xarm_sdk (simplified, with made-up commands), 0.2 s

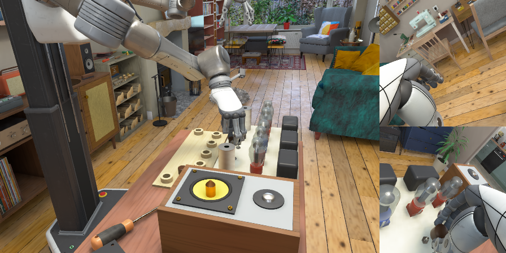R 646 -368 120, -1 0 -100, 34 -94 0, 19, tips 16 32 134, 26 67 136, 7 68 135, -11 47 60. L 678 167 396, 0 0 -100, -100 0 0, 104, tips 9 10 133, 25 -112 135, 7 -113 135, -11 -113 131. Camera 607 -1113 488, -11 91 -40, 99 9 -5
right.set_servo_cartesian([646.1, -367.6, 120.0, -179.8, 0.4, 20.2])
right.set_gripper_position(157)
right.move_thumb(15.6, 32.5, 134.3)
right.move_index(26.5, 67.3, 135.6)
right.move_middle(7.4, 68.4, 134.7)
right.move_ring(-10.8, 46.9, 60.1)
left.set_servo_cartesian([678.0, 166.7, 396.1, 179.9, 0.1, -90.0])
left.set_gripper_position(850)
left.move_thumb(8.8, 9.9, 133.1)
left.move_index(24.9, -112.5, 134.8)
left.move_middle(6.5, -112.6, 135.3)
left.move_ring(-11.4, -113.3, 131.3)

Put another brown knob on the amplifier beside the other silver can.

right.set_servo_cartesian([648.6, -368.7, 118.8, -180.0, 0.1, 20.0])
right.set_gripper_position(36)
right.move_thumb(17.3, 54.2, 127.4)
right.move_index(24.1, 54.9, 131.6)
right.move_middle(6.8, 58.9, 131.1)
right.move_ring(-10.8, 47.0, 60.2)
left.set_servo_cartesian([677.7, 166.7, 396.4, 179.9, 0.1, -90.0])
